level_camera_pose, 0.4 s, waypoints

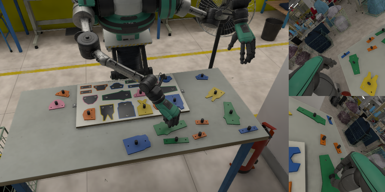R 115 760 653, 0 100 0, 87 0 -49, 5, tips 15 32 125, 15 60 126, 6 44 74, -10 40 66, -21 39 60. L 424 556 891, -1 100 0, -27 -1 96, 96, tips 15 12 123, 21 -106 124, 4 -106 125, -12 -107 122, -28 -104 102. Base. Camera 783, 0 68 74, 100 0 0
R529690413500600500587500451005t500500500i500500500m500500500r500500500l500500500 L606639473499600500473499596096t500500500i500500500m500500500r500500500l500500500 B500500500

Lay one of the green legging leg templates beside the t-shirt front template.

R529693413500600500587499451000t501508498i501490498m500500498l500500499
